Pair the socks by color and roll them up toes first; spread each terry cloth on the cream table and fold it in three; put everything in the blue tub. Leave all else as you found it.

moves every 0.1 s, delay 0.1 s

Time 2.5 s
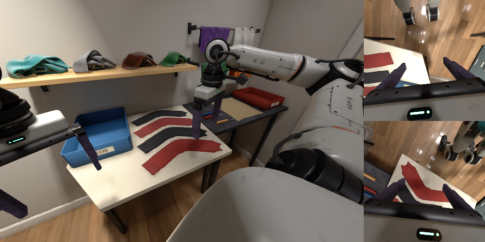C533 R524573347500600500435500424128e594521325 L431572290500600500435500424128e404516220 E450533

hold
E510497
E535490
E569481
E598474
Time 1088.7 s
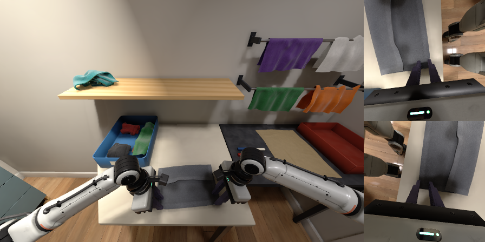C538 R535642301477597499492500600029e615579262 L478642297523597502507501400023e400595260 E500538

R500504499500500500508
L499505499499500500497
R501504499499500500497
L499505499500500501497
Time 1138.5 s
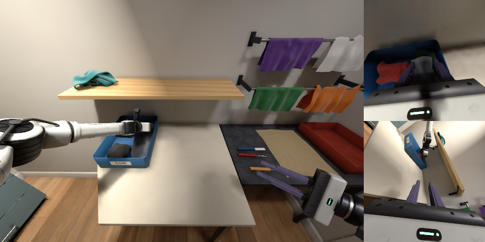C538 R568598310428518567525417550029e630558197 L443628404503562579600500495064e410548295 E500538

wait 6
L500498497501501500500
L500495493502501500500
L499492488503501500500e484494492
L499489485503502500500e480495490
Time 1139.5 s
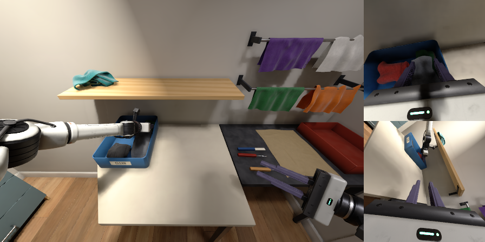C538 R568598310428518567525417550029e630558197 L443627403504560580600500495064e407548294 E500538

L499487485503502499500e480495490
L500488485503502499500e482495490
L500487486502501500500e484495490
L500486487501500500500e486493491
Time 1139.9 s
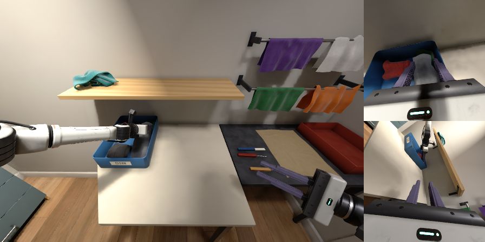C538 R568598310428518567525417550029e630558197 L443622396507557582600500492064e399546289 E500538

L500486487501500500500
L499485487501500500500
L499484487
L499486487
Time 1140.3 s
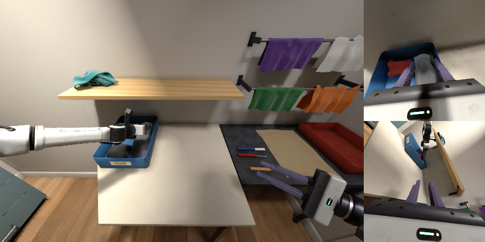C538 R568598310428518567525417550029e631557197 L443616390507555583600500492064e393543286 E500538

L499486488
L499485489500499500500
L498485488e492489493
L497484488e493488493
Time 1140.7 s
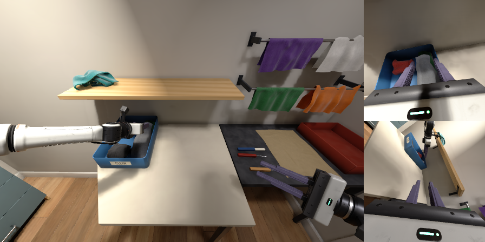C538 R568598310428518567525417550029e631557197 L443609384507555583600500492064e388539282 E500538

L498485489e492490492
L498485489500499500500e492493492
L498487492e494493494
L498491495e497493496
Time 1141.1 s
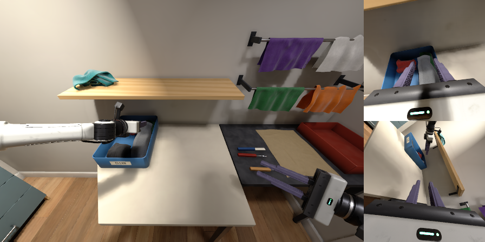C538 R568598310428518567525417550029e631557197 L442602379506555584600500493064e385535279 E500538

L499496497e499496498
Le498500498
hold
hold
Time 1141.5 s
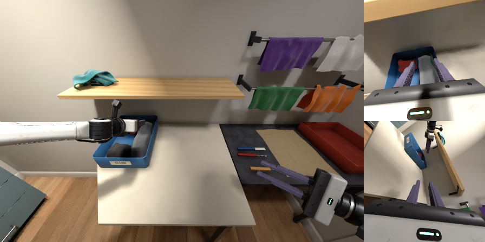C538 R568598310428518567525417550029e631557197 L441599377506555584600500493064e384533277 E500538

hold
hold
L499495494501499500464
L497489488501498500500
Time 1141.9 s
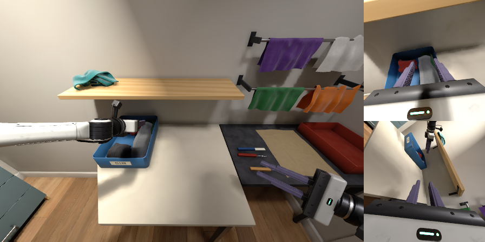C538 R568598310428518567525417550029e631557197 L441599377505555584600500494064e384533277 E500538

L494482481502496501500
L492478477503495501500
L490476477503495501500
L488476480503495501500e491491486
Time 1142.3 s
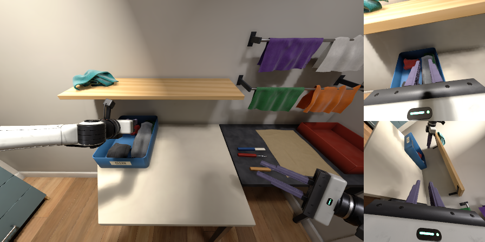C538 R568598310428518567525417550029e631557197 L438591368500551586600501500028e379532272 E500538

L487476484503494501500
L486474487503493501500
L484473488503492501500
L481472489504492501500
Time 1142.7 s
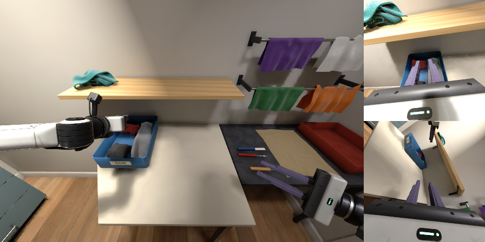C538 R568598310428518567525417550029e631557197 L432580361491547588600502509028e375529266 E500538

L479471491505492501500
L478471492505492501500e495493489
L477472494504492501500
L475474496504491501500
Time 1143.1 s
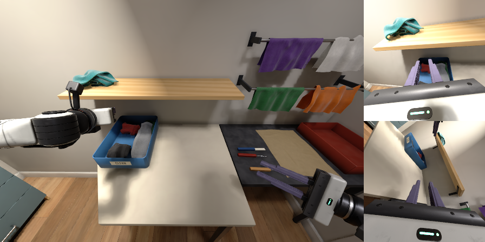C538 R568598310428518567525417550029e631558197 L423567357480541589598502521028e372527261 E500538

L474476497505491501500
L474477499505491502500
L472478502505490502500
L470479504505489502500
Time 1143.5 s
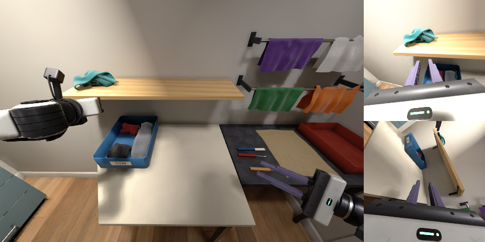C538 R568598310428518567525417550029e631557197 L411557356467534588594502534028e371526257 E500538

L469480506506489501500e500497499
L470482507506490501500e500497499
L475487506504492501500e500497499
L481491505503494501500
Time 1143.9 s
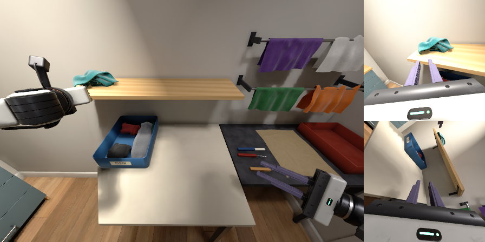C538 R568598310428518567525417550029e631557197 L398548359453527584587500549028e370525256 E500538

L490495503502497501500
hold
hold
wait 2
L500500500499501503500
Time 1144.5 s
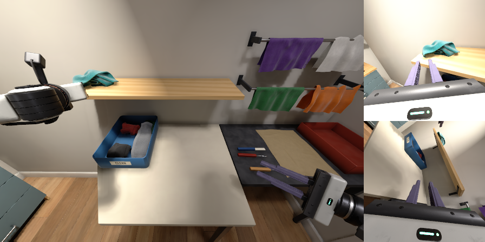C538 R568598310428518567525417550029e631557197 L394546360450524583585500552028e370524256 E500538

L500500500497502506500
L500500500495504509500
L500500501493505512500
L500500501493505513500
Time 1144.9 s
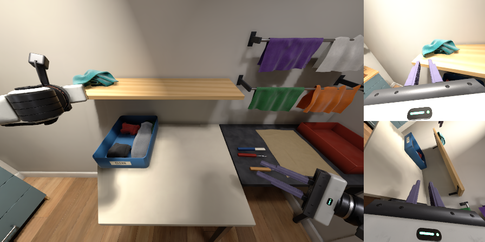C538 R568598310428518567525417550029e631557197 L394546360450524583587509549028e370524256 E500538

L500500502493506513500
L499500502493506512500
L499500502493505512500
L499500502493505513500
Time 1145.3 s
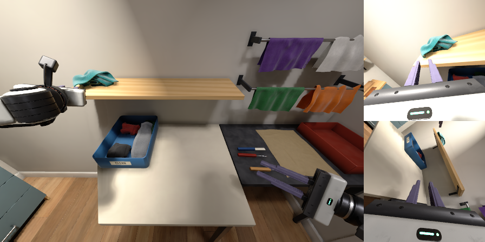C538 R568598310428518567525417550029e631557197 L394546361453523585586532539028e369524254 E500538

L499500502493506513500
L498500502493505512500e499496496
L499501503493505512500
L499501504493505513500
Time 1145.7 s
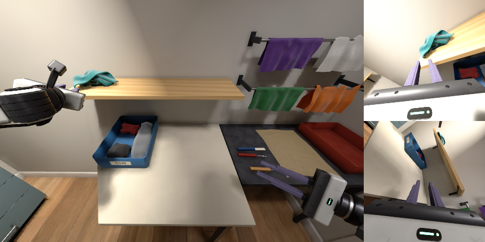C538 R568598310428518567525417550029e631557197 L393546362455524586581552528028e369524252 E500538

L498501504492506513500
L497500504493506513500
L497500504493505513500
L498501504493505512500
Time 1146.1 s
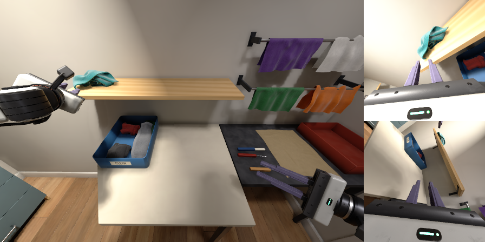C538 R568598310428518567525417550029e631557197 L393547363458524587570570515028e368524251 E500538

L498501505493505512500
L496501505493505513500
L497501505493506513500
L497501505493506512500
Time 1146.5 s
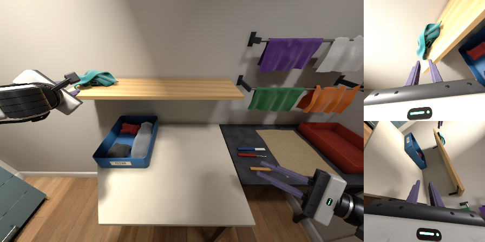C538 R568598310428518567525417550029e631557197 L391547366460526588556583501028e368523251 E500538

L497501506493505512500
L496501506493505513500
L497501506493505513500
L496501507493505512500
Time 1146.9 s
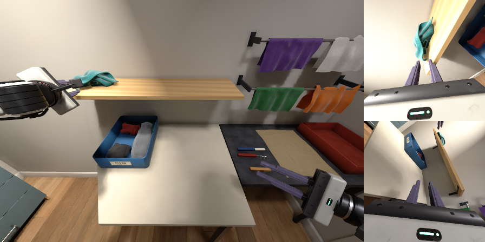C538 R568598310428518567525417550029e631557197 L390548368462528588538592488028e368522250 E500538

L496501507493506512500e500503501
L496501507493506512500e500506502
L495502508494505511500
L494503513496503507500
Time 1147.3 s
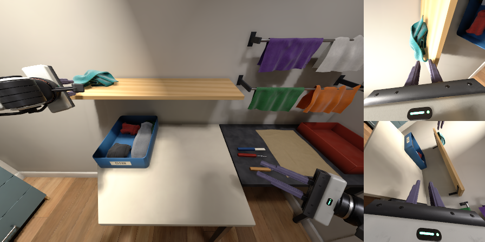C538 R568598310428518567525417550029e631557197 L388548371464530588518595475028e369523251 E500538

L493505518
L494505517
L495504513
L497501507
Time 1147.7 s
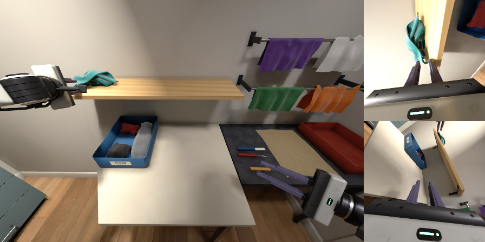C538 R568598310428518567525417550029e631557197 L385550378464531588512595471028e370522255 E500538

hold
hold
hold
L499500503
L499500507
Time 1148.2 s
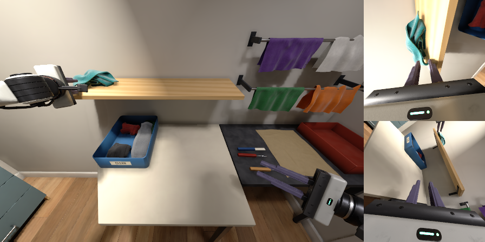C538 R568598310428518567525417550029e631557197 L385550380464531588512595471028e371522256 E500538

L498500510
L497500511
L497500511
L497499509
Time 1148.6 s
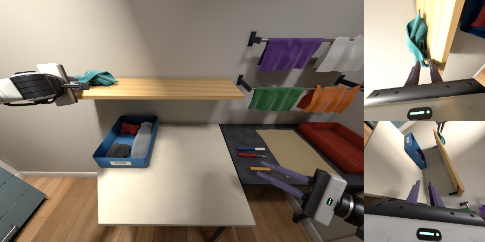C538 R568598310428518567525417550029e631557197 L384550384464531588512595471028e372521258 E500538

L497499507
L497499505
L497498502500500501497
L498496500
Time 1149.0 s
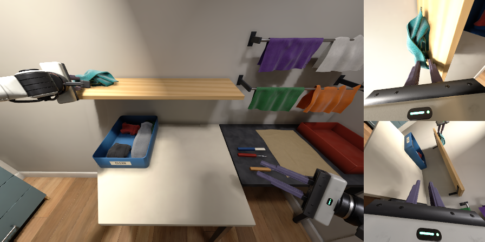C538 R568598310428518567525417550029e631557197 L382550387464531588512595471028e374521261 E500538

L497493499
L497491498
L497490497
L496491497
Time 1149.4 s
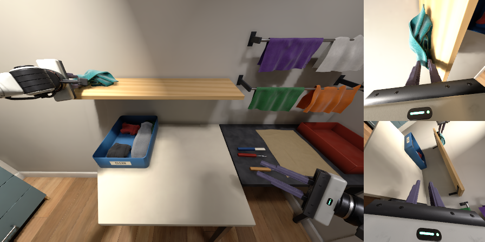C538 R568598310428518567525417550029e631557197 L381547387464531588511595471025e373520260 E500538

L495493496
L495494496500500500503
L495494495
L495495494
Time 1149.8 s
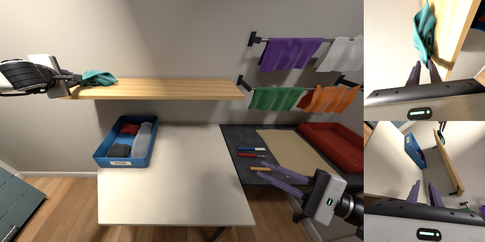C538 R568598310428518567525417550029e631557197 L379544385464531588511595471025e372520257 E500538

L495496495
L496497497e499497496
L498499498
hold
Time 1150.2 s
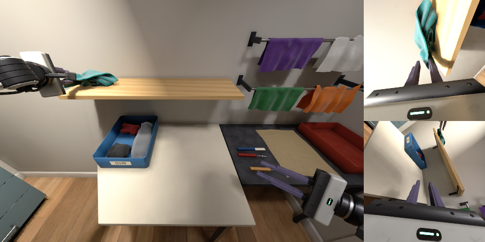C538 R568598310428518567525417550029e631557197 L377542383464531588511595471028e371520255 E500538

hold
hold
L499500502
L498501504501499499500
L497501505
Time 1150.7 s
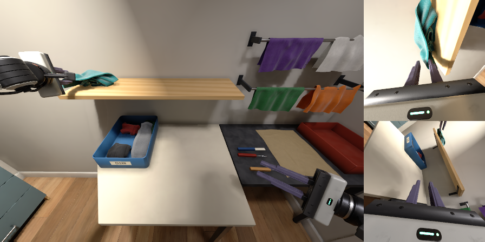C538 R568598310428518567525417550029e631557197 L377542383464531588511595471028e371520255 E500538

L495501505
L494501503
L493501501
L492501499
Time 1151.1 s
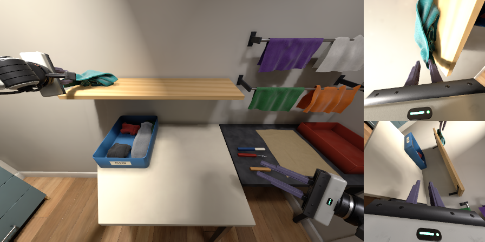C538 R568598310428518567525417550029e631557197 L375542385463530588512595472028e371520256 E500538

L493501498
L494500497
L495500497
hold
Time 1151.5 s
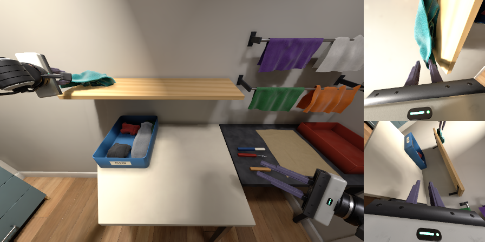C538 R568598310428518567525417550029e631557197 L372543384463530588512595472028e370521254 E500538

hold
hold
hold
hold
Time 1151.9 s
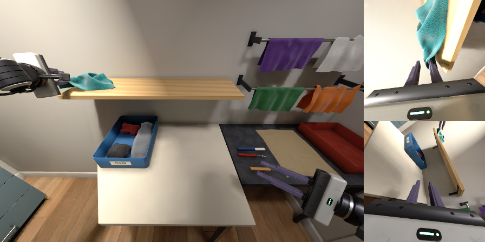C538 R568598310428518567525417550029e631557197 L371543384463530588512595472028e370521254 E500538

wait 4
L500500500500500500492
hold
hold
L500500500500500500492
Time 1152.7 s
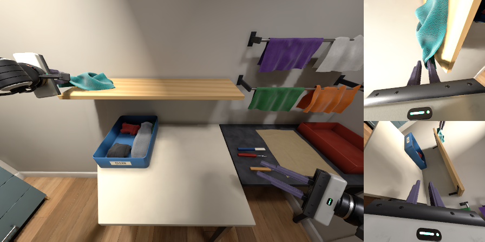C538 R568598310428518567525417550029e631557197 L371543384463530588512595472020e370521254 E500538

hold
L500500500500500500495
hold
L500500500500500500497
